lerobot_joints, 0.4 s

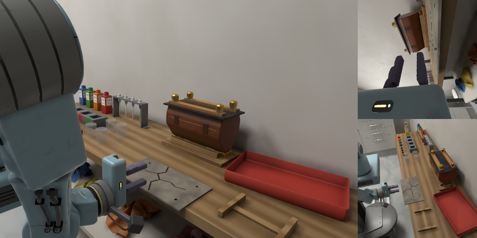R joints 94 73 14 140 -55 -93 -95, 303 -257 48, 100 0 0, 0 1 -100, 30. Torso joints 541. Base. Camera -27 -654 350, 72 63 -28, 67 -74 5
{"j1.pos": 94.1, "j2.pos": 73.2, "j3.pos": 14.5, "j4.pos": 139.6, "j5.pos": -54.5, "j6.pos": -93.4, "j7.pos": -94.6, "grip.pos": 42, "t1.pos": 540.7, "forward.pos": 0.0, "left.pos": 0.0, "turn_left.pos": 0.0}

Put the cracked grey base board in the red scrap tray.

{"j1.pos": 91.9, "j2.pos": 82.1, "j3.pos": 13.4, "j4.pos": 136.5, "j5.pos": -53.2, "j6.pos": -94.8, "j7.pos": -100.0, "grip.pos": 42, "t1.pos": 540.8, "forward.pos": 0.0, "left.pos": -0.1, "turn_left.pos": 0.0}
